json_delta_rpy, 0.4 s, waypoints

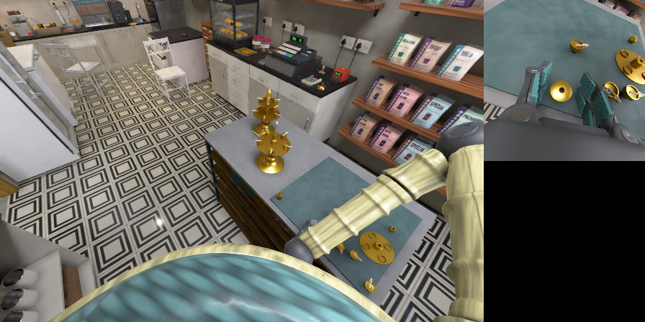R 506 -141 901, 72 -33 -61, -41 -91 0, 55. Base. Camera 123 30 1642, 62 26 -74, 39 -92 0

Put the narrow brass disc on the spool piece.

{"arm": {"position": {"x": 0.1, "y": -0.1, "z": 0.1}, "grip": 0.30}, "base": {"forward": 0.3, "left": 0.0, "turn_left": 0.0}}
